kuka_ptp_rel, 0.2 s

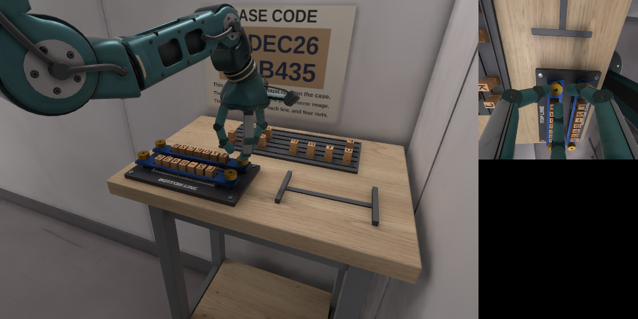R joints -28 19 81 -7 -65 -169, 491 206 72, -7 -2 -100, -95 -30 8, 31, tips 0 -24 153, 20 12 152, -21 12 153. Torso joints 823. Base. Camera 275 -286 354, 34 80 -50, 92 -40 -1

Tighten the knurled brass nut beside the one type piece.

PTP_REL {A1 0.23, A2 0.30, A3 -2.28, A4 1.13, A5 1.95, A6 -1.95}
